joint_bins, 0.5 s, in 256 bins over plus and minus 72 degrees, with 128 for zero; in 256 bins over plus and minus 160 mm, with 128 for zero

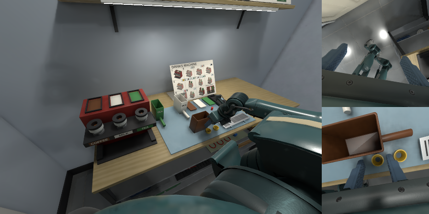R joints 103 117 -116 121 -109 62 20, 297 -513 82, 33 -7 -94, -19 -98 0, 45. L joints 148 78 -117 109 -69 114 -108, 340 400 349, 0 -1 -100, 65 -76 1, 110. Torso joints 389. Base. Head -34 38. Camera 101 -48 529, 65 -44 -62, -56 -83 0

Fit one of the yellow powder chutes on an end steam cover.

127 123 112 122 119 113 133 104 128 128 128 128 128 128 128 255 129 128 128 128 128 128
